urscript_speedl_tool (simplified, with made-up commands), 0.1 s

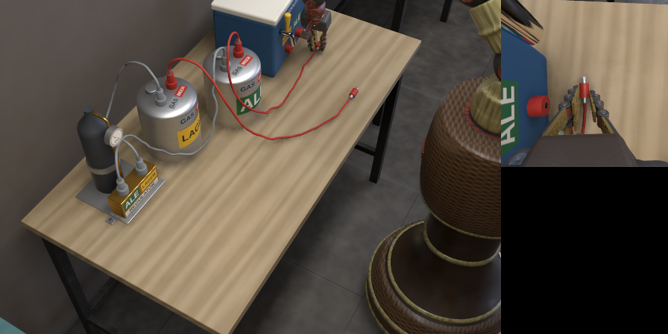R 216 1433 1742, 13 95 28, 91 0 -42, 19. Base. Camera 1460, -1 77 64, 100 1 0

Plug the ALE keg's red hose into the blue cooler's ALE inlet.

speedl(in_tool([0.025, 0.014, -0.068, 0.08, -0.14, -0.24]), a=5)
rq_move(255)
set_base([0.000, 0.000, 0.00])
